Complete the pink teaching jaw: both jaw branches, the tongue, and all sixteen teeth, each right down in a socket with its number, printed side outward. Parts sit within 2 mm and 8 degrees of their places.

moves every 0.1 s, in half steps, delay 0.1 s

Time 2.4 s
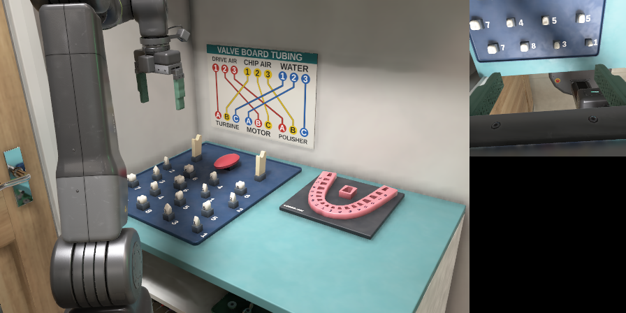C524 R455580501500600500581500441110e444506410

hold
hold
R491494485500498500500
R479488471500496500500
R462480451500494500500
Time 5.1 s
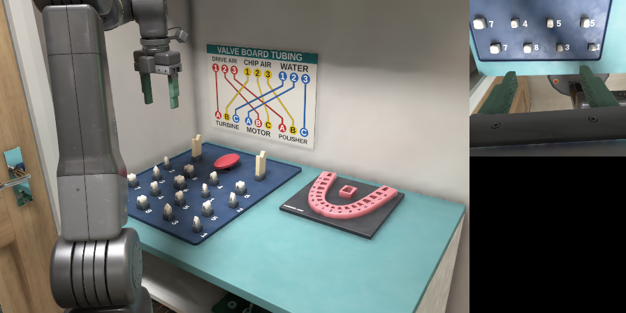C524 R456583507499600499584500445074e444508417

R554570587501504498500
R554572584
R554574584503502500500
R552576583503504500500
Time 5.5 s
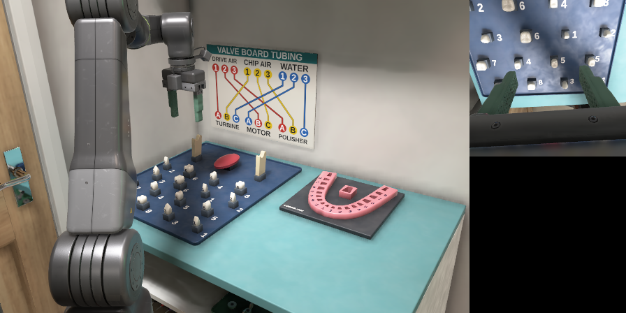C524 R469601529500600499582500443074e449521445

R552576583
R552578580503502500500
R550580579503502500500
R548582575500504500500
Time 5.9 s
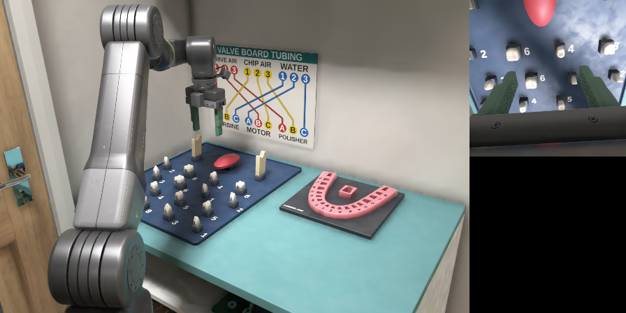C524 R480617546500600499581500441074e454534460

R543580566
R534574554503502500500
R522554534
R509534515
